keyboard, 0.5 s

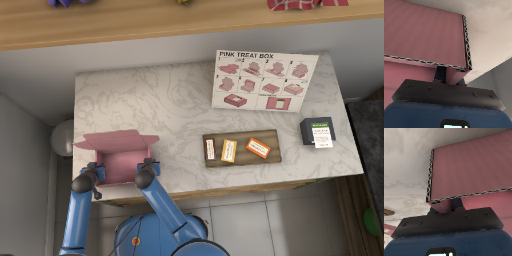R -189 1271 251, -5 89 45, -100 0 -9, 17. L -418 1269 234, -5 88 46, -100 0 -10, 13. Base. Camera 1292, 0 95 31, 100 0 0

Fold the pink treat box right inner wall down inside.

R> d2 r11 w4 L> d3 r6 w3 x13
